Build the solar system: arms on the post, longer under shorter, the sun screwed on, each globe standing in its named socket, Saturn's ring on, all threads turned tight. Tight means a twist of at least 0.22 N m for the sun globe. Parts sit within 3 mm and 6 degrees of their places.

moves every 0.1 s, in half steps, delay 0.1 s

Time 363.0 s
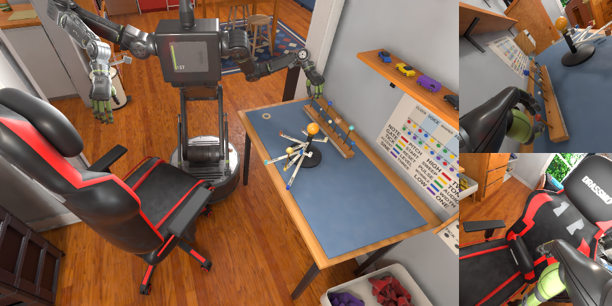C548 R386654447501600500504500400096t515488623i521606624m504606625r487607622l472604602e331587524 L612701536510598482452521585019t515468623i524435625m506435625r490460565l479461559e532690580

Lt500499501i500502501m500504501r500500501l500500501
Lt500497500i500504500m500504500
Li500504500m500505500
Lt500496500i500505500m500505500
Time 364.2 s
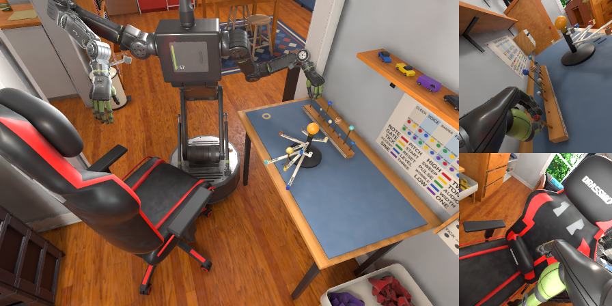C548 R386654447501600500504500400096t515488623i521606624m504606625r487607622l472604602e331587524 L612699537510598482451521585009t515466624i523443625m506441625r490460563l479461557e533689580

L494422488500504500500t500494498r500500497
L491414477500506500500r500500497l500499498
L481416459500508500500r500499498l501499498
L470422440500510500500
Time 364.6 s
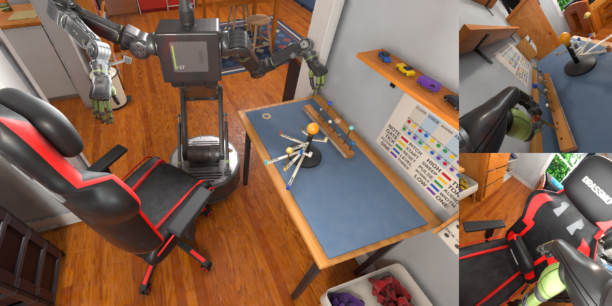C548 R386654447501600500504500400096t515488623i521606624m504606625r487607622l472604602e331587523 L610681532510598481455521587009t515466624i523443625m507442626r490460560l479460555e542684582

L465434427500512500500
L461442417500514502500m499504498r500499498l500499499
L460454413500514502500
L459462411500512500500
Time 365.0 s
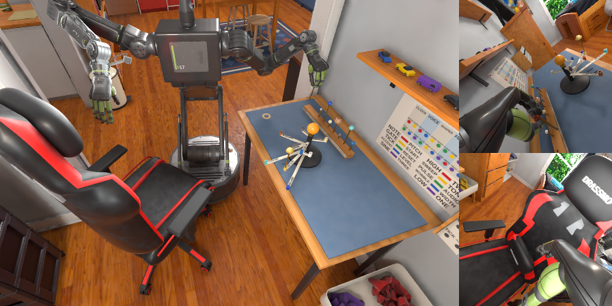C548 R386654447501600500504500400096t515488623i521606624m504606625r487607622l472604602e331587523 L601668515508598481464521591009t515466624i523443625m506442625r490458559l479459553e552679579

L457466408500512500500
L455472408498512500500
L456478406498514500500
L456482406500514500500m500504498
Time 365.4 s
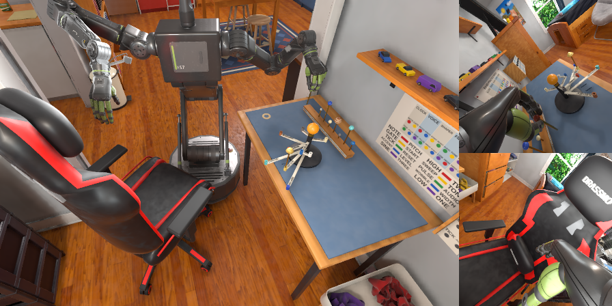C548 R386654447501600500504500400096t515488623i521606624m504606625r487607622l472604602e331587524 L591662494506598480473521594009t515466624i523443625m506442625r490458558l479459553e562674572

L456484404500512500500
L454488404498512500500t499493498m500505498r499499499l500500499
L454492404498514500500t499492498i500503499
L456498406498514500500t499491498r499499498l500499499
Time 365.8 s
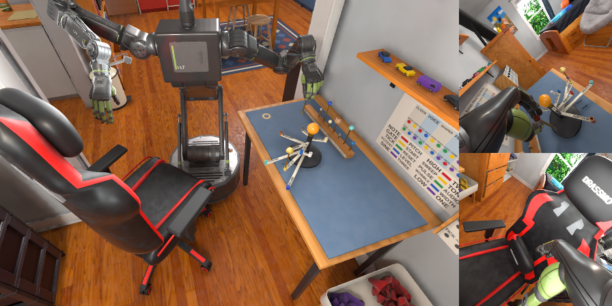C548 R386654447501600500504500400096t515488623i521606624m504606625r487607622l472604602e331587524 L581660474504598480482521596008t515466624i523443625m506442625r490458558l478459552e572667563

L456502404498514500500l500499499
L456506404498512500500
L456514406500512502500
L455522408498514500500
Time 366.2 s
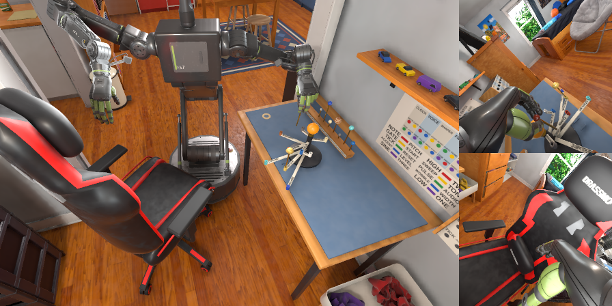C548 R386654447501600500504500400096t515488623i521606624m504606625r487607622l472604602e331587524 L571662453502598480492520598008t515465624i524444625m506442625r489457556l478458551e582655551

L464532422498514500500
L474540441498512500500i499502500m500506497
L485548468
L494548488498504502500e500500508
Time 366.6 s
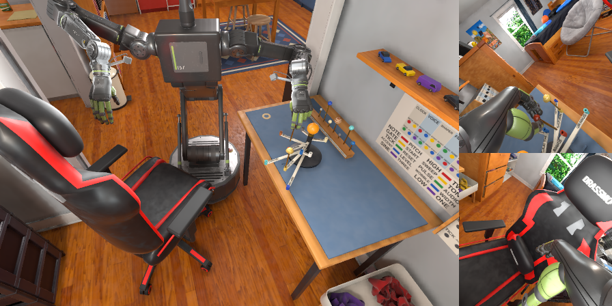C548 R386654446501600500504500400096t515488623i521606624m504606625r487607622l472604602e331587524 L564671440501598480500520598008t515465624i524443625m506442625r489457556l478458551e586646544

L500530498t500493498i500502499
Lt500495498i500501499m500505498
Lr500500501
Ll501501501
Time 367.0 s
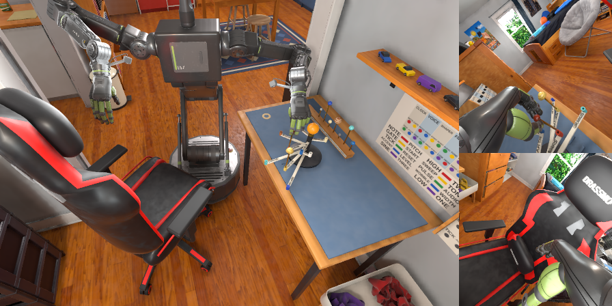C548 R386654447501600500504500400096t515488623i521606624m504606625r487607622l472604602e331587524 L565675440500598479501521598008t515466624i524443625m506442625r489457556l478458551e585646545

hold
L497502503499500496500
L495506505500500492500
L494508507500500492500
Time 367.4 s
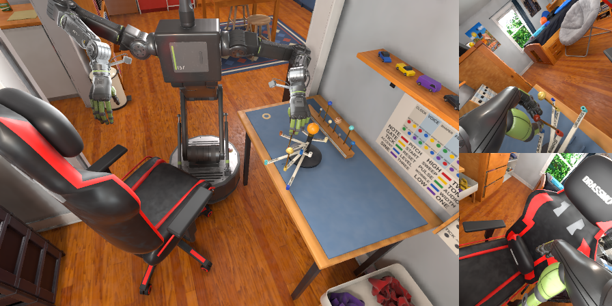C548 R386654447501600500504500400096t515488623i521606624m504606625r487607622l472604602e331587524 L564676440503598479502521598009t515466624i524443625m506442625r490457557l479459552e585647546

L498506502
L500506498500498498500
L503506497
L501508496
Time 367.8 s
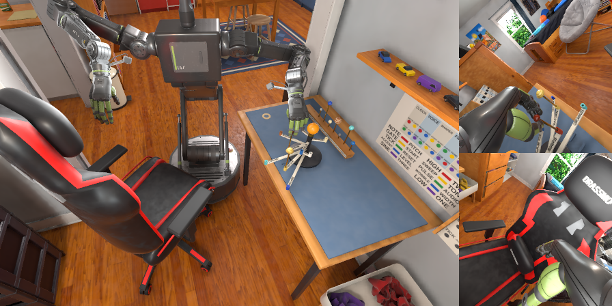C548 R386654447501600500504500400096t515488623i521606624m504606625r487607622l472604602e331587524 L564678440505598479501521598009t515466624i524443625m506442625r490457557l479459552e585647546

L501506496
L500506498
L498506500
L498506502
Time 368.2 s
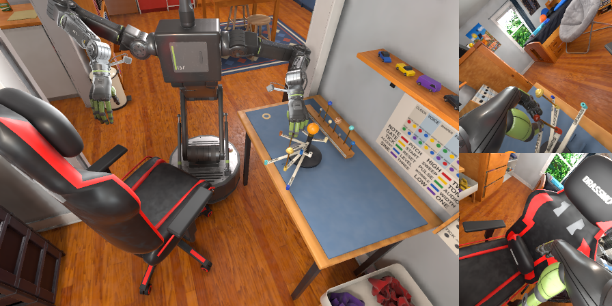C548 R386654447501600500504500400096t515488623i521606624m504606625r487607622l472604602e331587524 L564679440505598479501521598009t515466624i524443625m506442625r490457557l479459552e585647546

L498506502
L498508502
L498506502
L498506500
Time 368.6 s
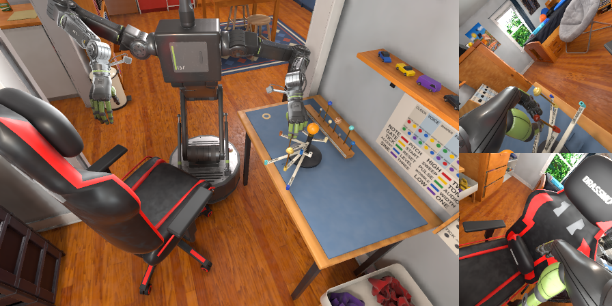C548 R386654447501600500504500400096t515488623i521606624m504606625r487607622l472604602e331587524 L564681440505598479501521598009t515466624i524443625m506442625r490457557l479459552e585647546

L498504500
L498500500
hold
hold
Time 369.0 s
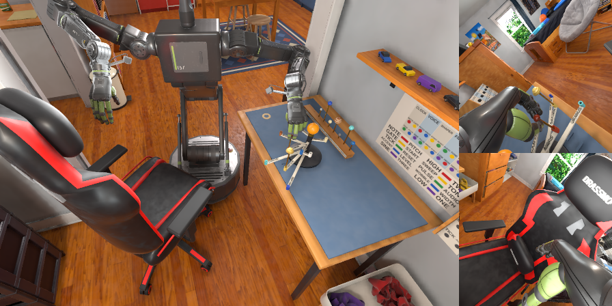C548 R386654447501600500504500400096t515488623i521606624m504606625r487607622l472604602e331587524 L564682440505598479501521598009t515466624i524443625m506442625r490457557l479459552e585647546

hold
hold
hold
L498498502
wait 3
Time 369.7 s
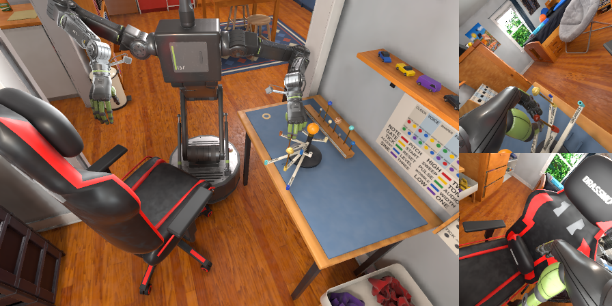C548 R386654447501600500504500400096t515488623i521606624m504606625r487607622l472604602e331587524 L564682440505598479501521598009t515466624i524443625m506442625r490457557l479459552e585648546

Lt499497499m500503499
Lt500499500i500501500m500501500
Lt500502500i500498500m500498500
Lt500504500i500495500m500496500
Lt500506500i500492500m500492500r500501502l500501501
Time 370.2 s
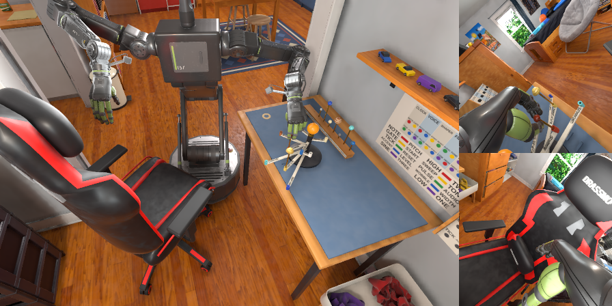C548 R386654447501600500504500400096t515488623i521606624m504606625r487607622l472604602e331587524 L564682440505598479501521598013t515468624i524441625m506440625r490457557l479459552e585648546

Li500493500m500493500l500501504
Lm500496500r501503504
Li500498501r501503504
L500486502t500504500i500495501m500496500l500500502
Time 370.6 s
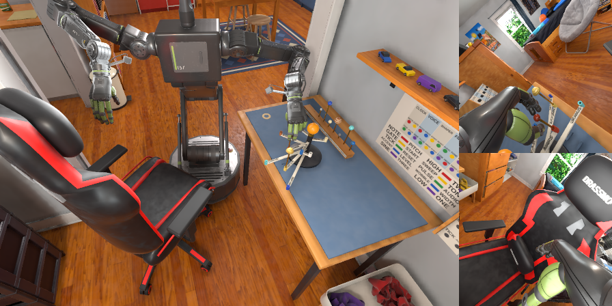C548 R386654447501600500504500400096t515488623i521606624m504606625r487607622l472604602e331587524 L564682440505598479501521598024t515473624i524434625m506434625r490461561l478460556e585648546

L498460508r500500502
L501442521500494500500r500500502l500500502
L514442536500486500500r499499503l501501503
L529448552500480502500
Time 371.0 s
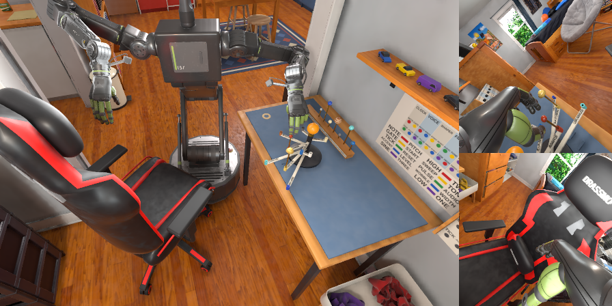C548 R386654447501600500504500400096t515488623i521606624m504606625r487607622l472604602e331587524 L565672445506597479496522598031t515476624i524430626m506430625r490461564l478460558e584651548

L545456565502474502500
L555466576502472502500
L558474579502470502500e472540543
L562482578502470500500e472534543
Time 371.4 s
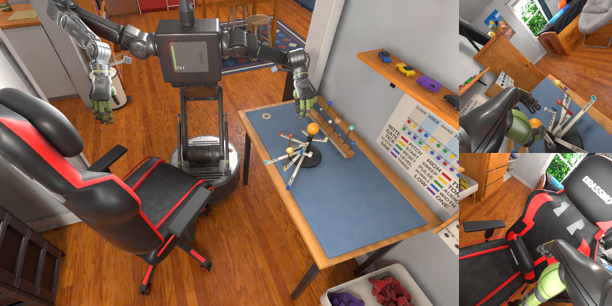C548 R386654447501600500504500400096t515488623i521606624m504606625r487607622l472604602e331587524 L577664461508598480476522595032t515476624i524430626m506430625r490460566l479461560e578661557

L564488578500470500500e468532540
L564492578500470502500
L566496579502470502500
L567500577502472500500
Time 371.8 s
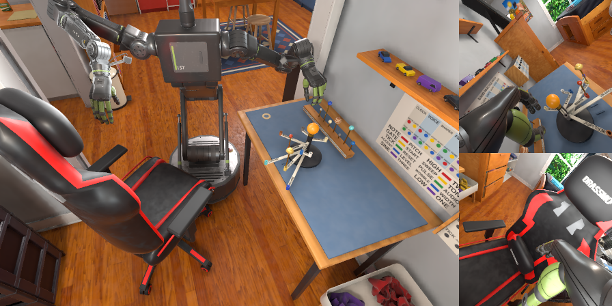C548 R386654447501600500504500400096t515488623i521606624m504606625r487607622l472604602e331587524 L591662478511598481455522587032t515476624i524430626m506430625r490460566l479461560e571668565

L565504574502472500500
L567508575502470502500
L567514575500470502500
L568522573500470500500
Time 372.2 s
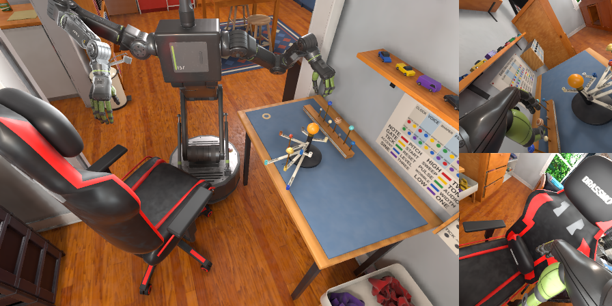C548 R386654447501600500504500400096t515488623i521606624m504606625r487607622l472604602e331587524 L606664495514598484437521575032t515476624i524430626m506430625r490460566l479461560e564673571

L565530566500470500500
L556538552500472500500
L542548530500476500500e474516515
L528552512500484500500
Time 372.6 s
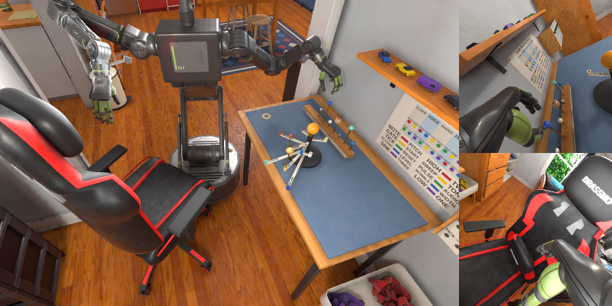C548 R386654447501600500504500400096t515488623i521606624m504606625r487607622l472604602e331587524 L619672506516598487423521560032t515476624i524430626m506430625r490460566l479461560e558677575

L515552499
L506540493
L501520494
hold
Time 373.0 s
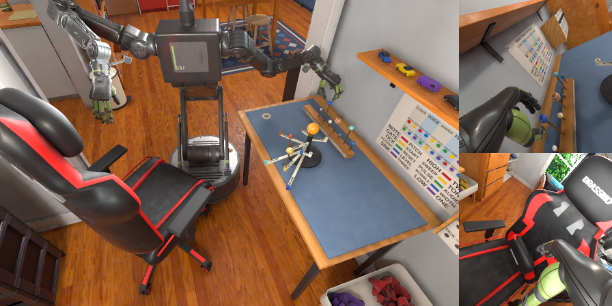C548 R386654447501600500504500400096t515488623i521606624m504606625r487607622l472604602e331587524 L621681506517598487421521558032t515476624i524430626m506430625r490460566l479461560e554680575

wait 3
L500498498
L501498496
hold
hold
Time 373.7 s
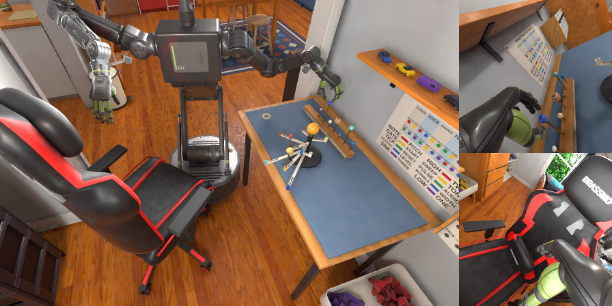C548 R386654447501600500504500400096t515488623i521606624m504606625r487607622l472604602e331587524 L622681506517598487421521558032t515476624i524430626m506430625r490460566l479461560e555680575

hold
L503512495
L508524494i500502500
L506528493t500495499i500504499m500503499r500499499l500500499
L503524495t501500500i500501500m500501500r500499500l500500499
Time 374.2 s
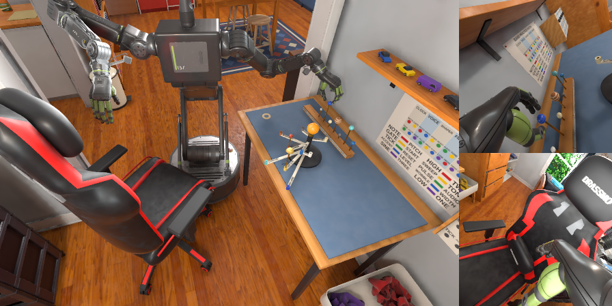C548 R386654447501600500504500400096t515488623i521606624m504606625r487607622l472604602e331587524 L623684505517598487421521558031t515476624i524431626m506430625r490460566l479461560e553681574

L503512497t500496499i500502499m500502499
Lt501493499i499503499m500503499r500500497l500500498
L498498498t500492499i499504499r500500497l501500497
Lt500500501i500503501m500503501r500500501l500500501
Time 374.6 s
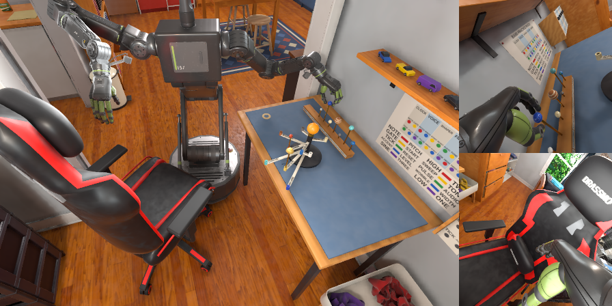C548 R386654447501600500504500400096t515488623i521606624m504606625r487607622l472604602e331587524 L623687505517598487421521558022t516470623i523434624m506433624r490460564l478461558e553682574

Lt499500501m500503501
Lt500505501i501497500m500503501
Li500496500m500504501
Lm500505500
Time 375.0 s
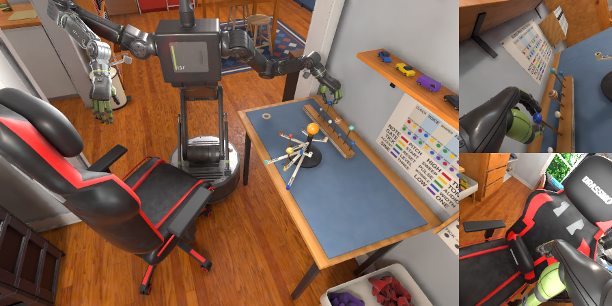C548 R386654447501600500504500400096t515488623i521606624m504606625r487607622l472604602e331587524 L623687505517598487421521558021t515471624i524435625m506436625r490460566l478461560e553682574

Lm500505500
Lm500506500
Lm500503500
Lt500495499i500503499m500502498r500500499l501500499
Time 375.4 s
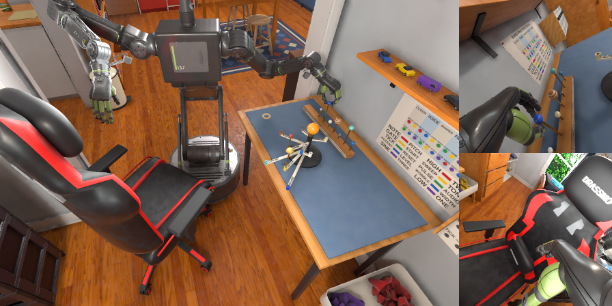C548 R386654447501600500504500400096t515488623i521606624m504606625r487607622l472604602e331587524 L623687505517598487421521558022t515474624i524432626m506442626r490460566l478461560e553682574

Lm500501498r500500497l501500498
L498494498l501500497
L498468498i500501500m500503499r500500497
L499440496r500499498l500499498
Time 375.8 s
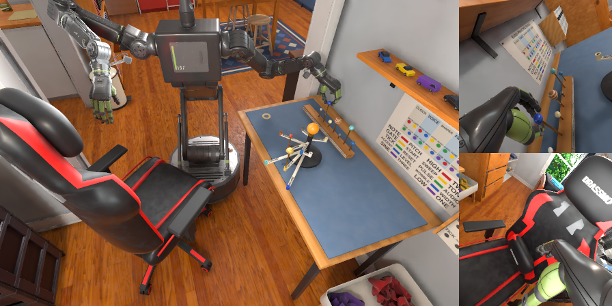C548 R386654447501600500504500400096t515488623i521606624m504606625r487607622l472604602e331587524 L623684505517598487421521558019t516472624i524435625m507440625r490460563l479461557e554681574

L494424482500506500500r500499498
L488420464500514500500r500499498l500499498
L483416447500516500500
L482416436500518500500
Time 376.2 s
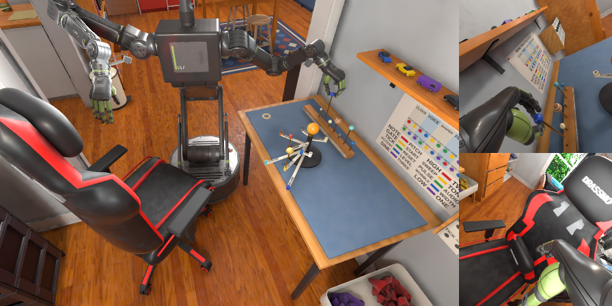C548 R386654447501600500504500400096t515488623i521606624m504606625r487607622l472604602e331587524 L621667498516598486426521564019t516472624i523435625m507441625r490459561l478460555e565673570

L477420427500520500500t500496500i500501500r500500499
L475426421500520500500
L472434414500520500500t500496499m499504499e551436456
L471444409500522500500t500495499i500501500m499505499l500500499e545434457
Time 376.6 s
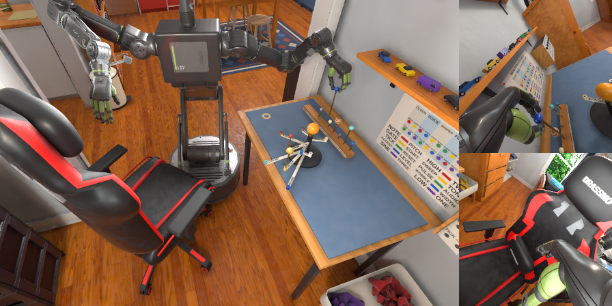C548 R386654447501600500504500400096t515488623i521606624m504606625r487607622l472604602e331587524 L615651481513598484437521575018t516471624i523436625m506441626r490459560l479460554e577660559

L471460403500524500500i500501500r500499499
L469474401500524500500t499495499m500505498
L472492414498520498500t499494499i500501500r500499499
L479506432498516500500t499493498m500506497r500499498l500499499
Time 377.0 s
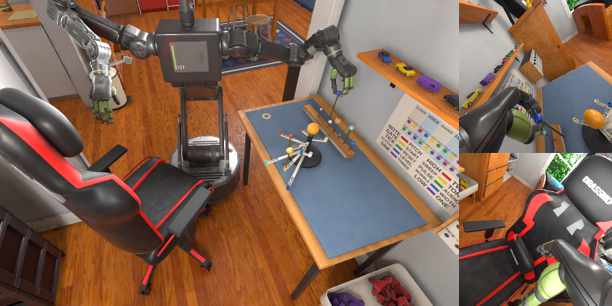C548 R386654447501600500504500400096t515488623i521606624m504606625r487607622l472604602e331587524 L609646461511598482451521584017t516471624i523437625m506441626r490458559l478460554e584648550

L488508462498510500500t499492498i500502499l500499498
L496502489r500499498
Lt499491498i500502499m500507497
Lr499500499
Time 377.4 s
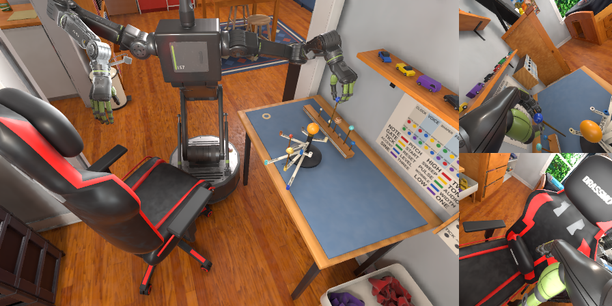C548 R386654447501600500504500400096t515488623i521606624m504606625r487607622l472604602e331587524 L607647456510598481454521586016t516470624i524438624m506441626r490457557l478459552e585646549

L498498500l500499499
hold
hold
L498498500
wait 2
B500500496
B500500484
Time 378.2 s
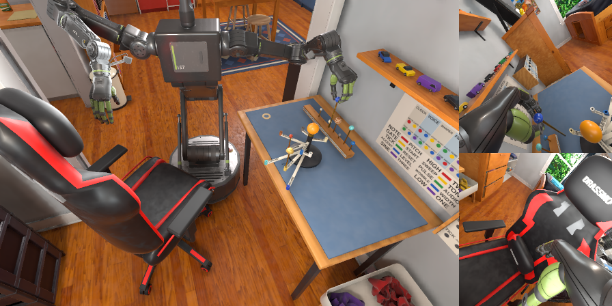C548 R386654447501600500504500400096t515488623i521606624m504606625r487607622l472604602e331587524 L607647456510598481454522586016t516470624i524438624m506441626r489457556l478458551e585647548

B500500467
B500500451
B500500441
B500500437
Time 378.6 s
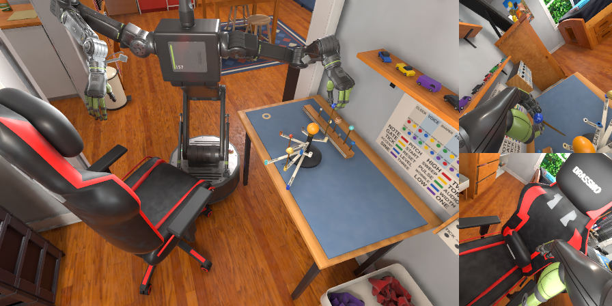C548 R375654455501600500493500400096t515488623i521606624m504606625r487607622l472604602e330587541 L596647439508598480465522591016t516470624i524438624m506441626r489457556l478458551e584647530

B500500437
B500500442
B500500453
B500500468
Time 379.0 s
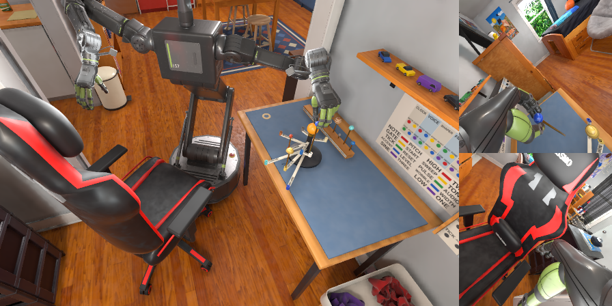C548 R360654471501600500475500403096t515488623i521606624m504606625r487607622l472604602e331587562 L574647414504598479482521596016t516470624i524438624m506441626r489457556l478458551e580646508

B500500485
hold
hold
L484514480500506500500 B500500500
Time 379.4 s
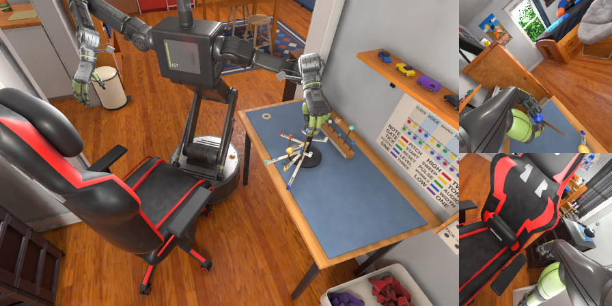C548 R357654475501600500471500404096t515488623i521606624m504606625r487607622l472604602e331587566 L569647409503598479486521597016t516470624i524438624m506441626r489457556l478458551e579647504

L468534460500512500500
L465554455500514500500
L468568460500516500500
L478578472500512500500
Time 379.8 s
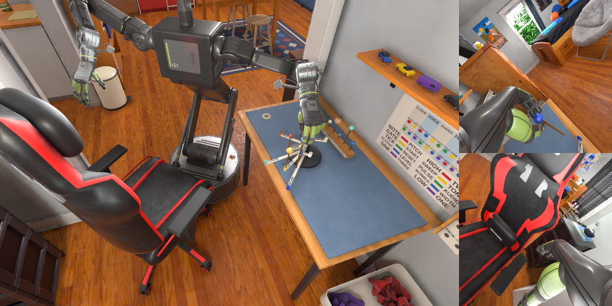C548 R357654475501600500470500404096t515488623i521606624m504606625r487607622l472604602e332587566 L563656402501598479494521598016t516470624i524438624m506441626r489457556l478458551e579644502

L486580482500508500500
L492570492500506500500e500508510
L496554499e501508515
L498526502
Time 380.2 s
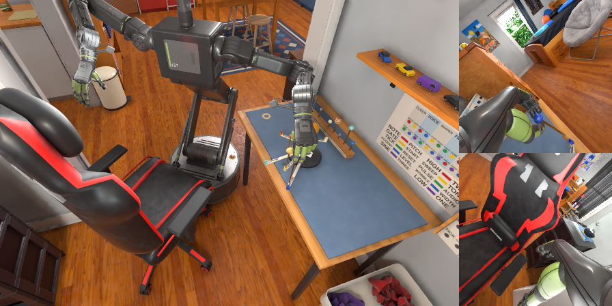C548 R357654475501600500471500404096t515488623i521606624m504606625r487607622l472604602e332587566 L560673398500598480500520598016t516470624i524438624m506441626r489457556l478458551e579646504

L498506502
hold
hold
hold
L499500504t498491497i499501500r500499499
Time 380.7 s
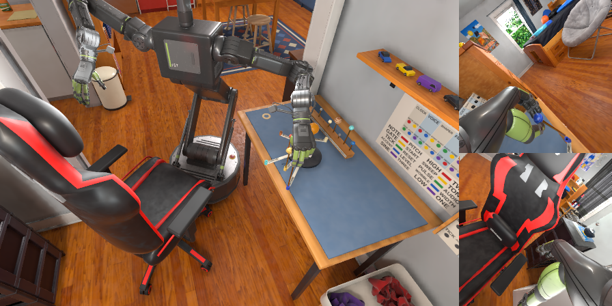C548 R357654475501600500471500404096t515488623i521606624m504606625r487607622l472604602e332587566 L560675399500598479500521598016t516470624i524438624m506441626r489457556l478458551e579646504

L498502508500500498500
L498502510
L499504506
L500506500
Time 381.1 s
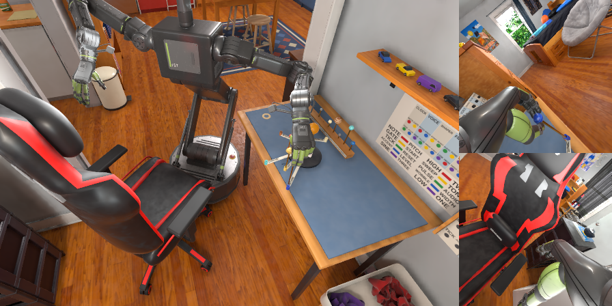C548 R357654475501600500471500404096t515488623i521606624m504606625r487607622l472604602e332587566 L560676400501598479501521598016t515470624i523438624m506441626r490456556l478458551e579648506

L501508496
L501506496
L500504498
L500506500
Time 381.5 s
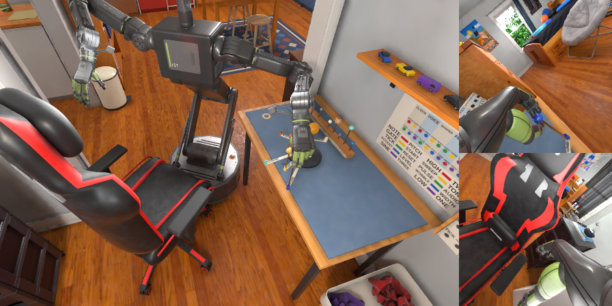C548 R357654475501600500471500404096t515488623i521606624m504606625r487607622l472604602e332587566 L560678400501598480501520598016t515470624i523438624m506441626r490456556l478458551e579648505

L498506500
L498498500
L500496500
hold
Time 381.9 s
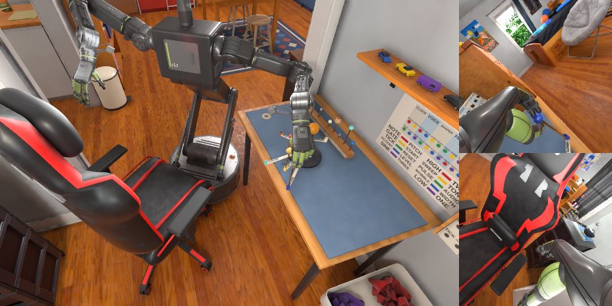C548 R357654475501600500471500404096t515488623i521606624m504606625r487607622l472604602e332587566 L560678400501598480501520598015t515470624i523438624m506441626r490456556l478458551e579648505

hold
hold
hold
hold
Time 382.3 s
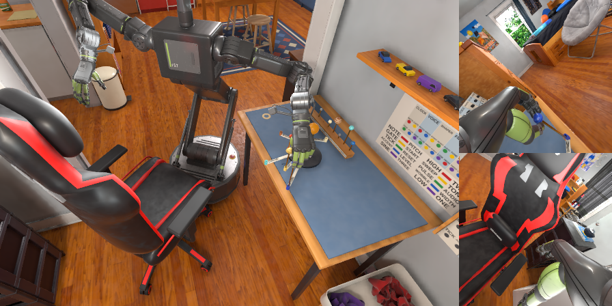C548 R357654475501600500471500404096t515488623i521606624m504606625r487607622l472604602e332587566 L561678399501598480501520598015t515470624i523438624m506441626r490456556l478458551e579648505

L498492500502500498500
L498486498
L498488498
L500494500
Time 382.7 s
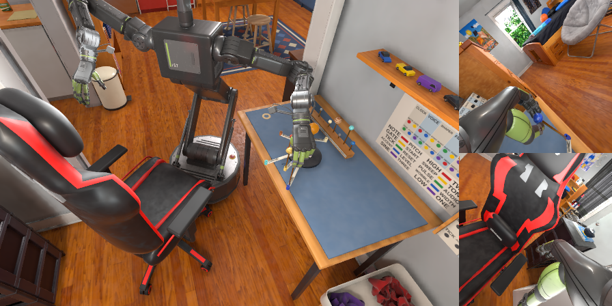C548 R357654475501600500471500404096t515488623i521606624m504606625r487607622l472604602e332587566 L560676399501598481501519598015t515470624i523438624m506441626r490456556l478458551e579647504

hold
hold
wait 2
L498500502
L496506501498500502500
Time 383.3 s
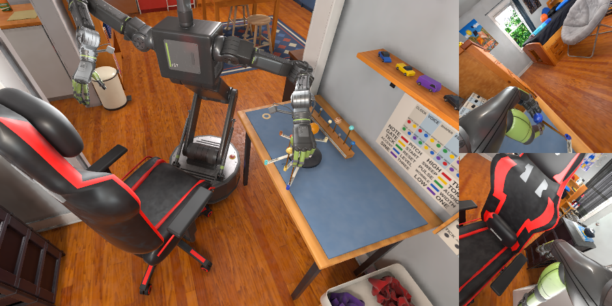C548 R357654475501600500471500404096t515488623i521606624m504606625r487607622l472604602e332587566 L561676399501598481501519598015t515470624i523438624m506441626r490456556l478458551e579647505

L496510501496500501500
L498508500
L498506498
L501506496
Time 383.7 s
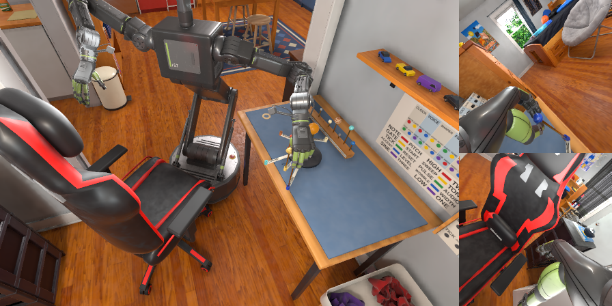C548 R357654475501600500471500404096t515488623i521606624m504606625r487607622l472604602e332587566 L560678399501598479501521598015t515470624i523438624m506441626r490456556l478458551e578648505

L501506496
L500506498
L500506500
L498506502
